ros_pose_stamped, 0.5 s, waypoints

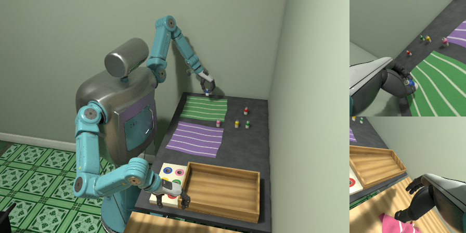R 576 -323 210, 0 0 -100, 79 61 0, 65, tips 15 7 125, 21 87 125, 4 87 125. L 216 588 117, 0 0 -100, -95 -32 0, 15, tips 15 -33 124, 21 -62 125, 4 -63 125. Base. Camera 982 -846 1072, -48 66 -58, 83 56 -4
right_pose: {position: {x: 0.5761, y: -0.3231, z: 0.2102}, orientation: {x: 0.440, y: 0.898, z: 0.000, w: 0.002}}
right_gripper: {position: 0.0647}
right_thumb: {thumb_x: 0.0152, thumb_y: 0.0071, thumb_z: 0.1245}
right_index: {index_x: 0.0211, index_y: 0.0867, index_z: 0.1254}
right_middle: {middle_x: 0.0042, middle_y: 0.0870, middle_z: 0.1253}
left_pose: {position: {x: 0.2165, y: 0.5875, z: 0.1167}, orientation: {x: -0.813, y: 0.582, z: 0.000, w: 0.000}}
left_gripper: {position: 0.0147}
left_thumb: {thumb_x: 0.0151, thumb_y: -0.0329, thumb_z: 0.1237}
left_index: {index_x: 0.0212, index_y: -0.0620, index_z: 0.1248}
left_middle: {middle_x: 0.0040, middle_y: -0.0631, middle_z: 0.1253}
base: {forward: 0.0000, left: 0.0000, turn_left: 0.000}

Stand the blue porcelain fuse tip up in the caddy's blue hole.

right_pose: {position: {x: 0.5760, y: -0.3229, z: 0.2101}, orientation: {x: 0.440, y: 0.898, z: 0.000, w: 0.001}}
right_gripper: {position: 0.0651}
right_thumb: {thumb_x: 0.0149, thumb_y: 0.0069, thumb_z: 0.1245}
right_index: {index_x: 0.0211, index_y: 0.0874, index_z: 0.1253}
right_middle: {middle_x: 0.0041, middle_y: 0.0875, middle_z: 0.1253}
left_pose: {position: {x: 0.3055, y: 0.4903, z: 0.1166}, orientation: {x: -0.723, y: 0.691, z: -0.002, w: -0.002}}
left_gripper: {position: 0.0005}
left_thumb: {thumb_x: 0.0151, thumb_y: -0.0399, thumb_z: 0.1218}
left_index: {index_x: 0.0203, index_y: -0.0577, index_z: 0.1231}
left_middle: {middle_x: 0.0042, middle_y: -0.0586, middle_z: 0.1239}
